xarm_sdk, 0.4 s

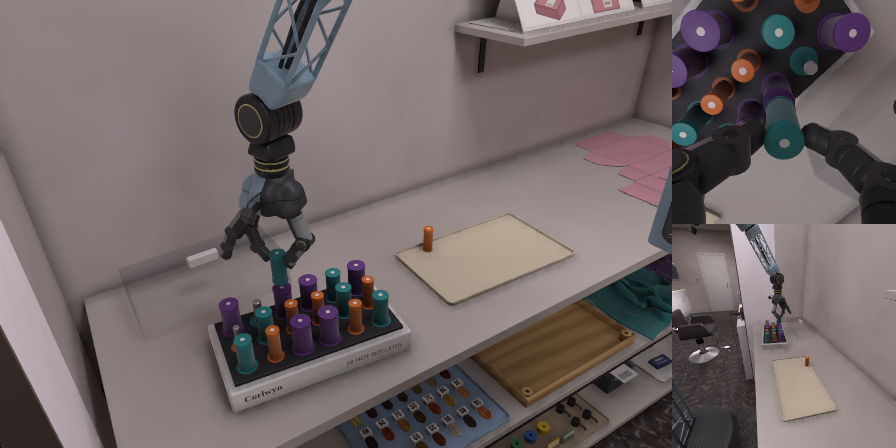R 742 357 201, 6 4 -100, 82 56 7, 26, tips 0 -26 176, 30 94 177, 0 23 178, -30 108 171. Camera -17 663 750, 74 -43 -52, -53 -85 -5
arm.set_servo_cartesian([741.7, 356.8, 201.3, 176.0, -0.1, 124.2])
arm.set_gripper_position(147)
arm.move_thumb(0.0, -26.3, 175.7)
arm.move_index(30.3, 94.5, 176.7)
arm.move_middle(0.0, 23.3, 177.7)
arm.move_ring(-30.3, 107.7, 170.5)

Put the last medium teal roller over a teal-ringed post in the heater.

arm.set_servo_cartesian([749.6, 408.5, 193.5, 175.7, 0.0, 124.8])
arm.set_gripper_position(66)
arm.move_thumb(0.0, -15.3, 172.3)
arm.move_index(30.3, 94.4, 176.7)
arm.move_middle(0.0, 6.2, 171.5)
arm.move_ring(-30.3, 107.9, 170.4)
